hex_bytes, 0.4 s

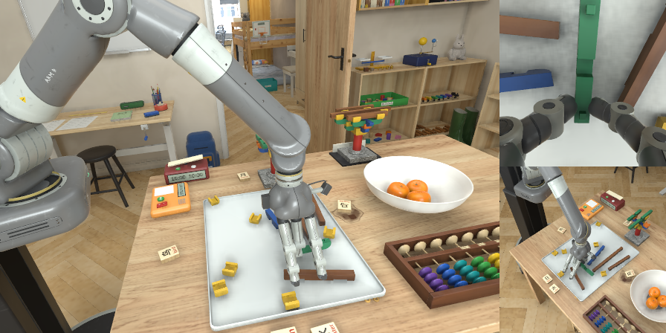R 67 500 549, 2 100 -6, 23 -6 -97, 10, tips 0 -18 175, 30 106 172, 0 15 177, -30 103 173. Base. Camera 552, -3 45 89, 100 7 0

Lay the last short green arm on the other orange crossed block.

91854D46381E81A4F7FFF8008008008007E080A8008008008007C9819800800800
